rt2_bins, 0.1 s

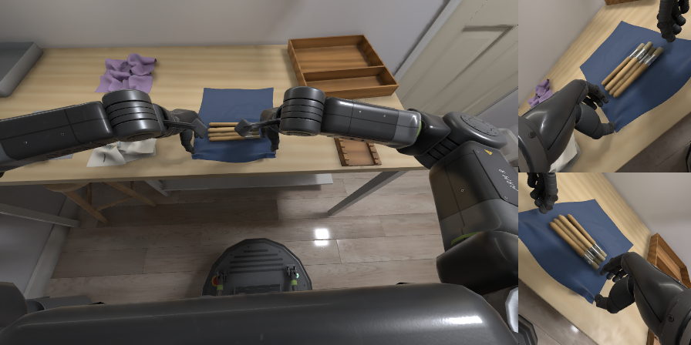R 464 -55 43, -4 -1 -100, 98 22 -4, 41, tips 13 18 123, 23 75 126, 3 75 126, -13 75 122, -28 77 109. L 470 158 41, -4 1 -100, -98 22 4, 41, tips 15 -18 124, 21 -75 126, 4 -75 125, -13 -75 122, -27 -77 109. Base. Head -3 54. Camera 149 -3 475, 44 -3 -90, -5 -100 1

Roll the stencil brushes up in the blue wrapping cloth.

0 126 128 126 130 125 127 145 128 128 128 128 128 128 128 128 128 128 128 128 128 128 128 126 128 126 127 125 129 147 128 128 128 128 128 128 128 128 128 128 128 128 128 128 128 128 128 128 128 128
